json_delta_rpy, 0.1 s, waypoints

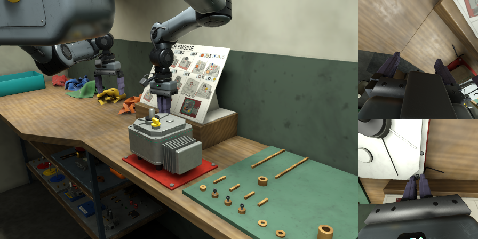R 513 -49 145, 0 1 -100, 26 97 1, 13. L 590 229 193, 0 0 -100, 0 -100 0, 94. Base. Camera -512 -499 521, 88 34 -34, 34 -94 -4

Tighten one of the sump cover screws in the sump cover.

{"right": {"position": {"x": -0.3, "y": 4.6, "z": -0.4}, "rotation": {"roll": 0.0, "pitch": 0.1, "yaw": 26.7}}, "left": {"position": {"x": -0.2, "y": 0.0, "z": -0.1}}, "base": {"forward": -0.2, "left": -0.1, "turn_left": 0.0}}
